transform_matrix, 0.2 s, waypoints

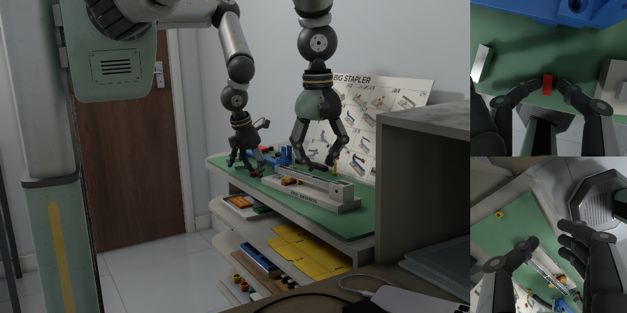R 425 -266 943, -1 0 -100, -97 23 1, 26, tips 0 -23 145, 23 21 147, 0 21 147, -23 21 147. L 415 157 808, 24 11 -96, 32 -95 -3, 19, tips 0 20 144, 23 -101 130, 0 -16 145, -23 -100 132. Base. Camera 30 -1125 1203, 24 94 -25, 96 -26 -6
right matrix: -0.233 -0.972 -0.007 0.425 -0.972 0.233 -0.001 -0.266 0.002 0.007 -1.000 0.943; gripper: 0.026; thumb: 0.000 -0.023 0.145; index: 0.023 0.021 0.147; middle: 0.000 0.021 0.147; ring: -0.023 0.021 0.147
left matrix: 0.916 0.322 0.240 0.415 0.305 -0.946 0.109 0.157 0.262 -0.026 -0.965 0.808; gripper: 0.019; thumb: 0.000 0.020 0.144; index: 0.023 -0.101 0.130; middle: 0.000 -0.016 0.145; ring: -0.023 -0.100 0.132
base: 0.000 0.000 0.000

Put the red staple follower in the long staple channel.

right matrix: -0.233 -0.972 -0.008 0.425 -0.973 0.233 -0.001 -0.265 0.003 0.007 -1.000 0.943; gripper: 0.025; index: 0.023 0.020 0.147; ring: -0.023 0.020 0.147
left matrix: 0.916 0.323 0.238 0.414 0.304 -0.946 0.113 0.160 0.261 -0.031 -0.965 0.809; gripper: 0.000; thumb: 0.000 0.012 0.143; index: 0.023 -0.090 0.139; middle: 0.000 -0.008 0.144; ring: -0.023 -0.090 0.139
